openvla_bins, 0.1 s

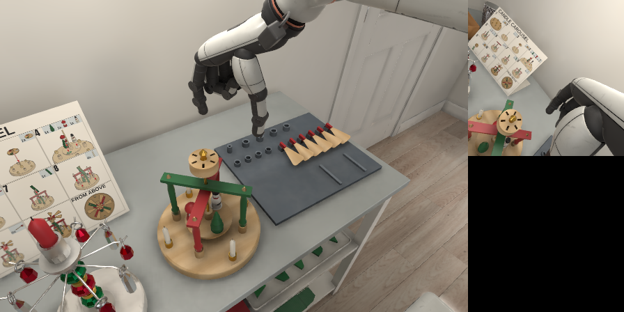R -12 -76 560, -1 73 68, -84 -37 39, 72, tips 22 0 177, 21 125 178, 9 62 106, -14 57 93, -30 55 84. Base. Camera 644, 1 -73 -68

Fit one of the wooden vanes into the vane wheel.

138 122 135 128 139 138 107 128 130 128 128 126 126 128 128 128 128 128 128 128 128 128 128 128 128
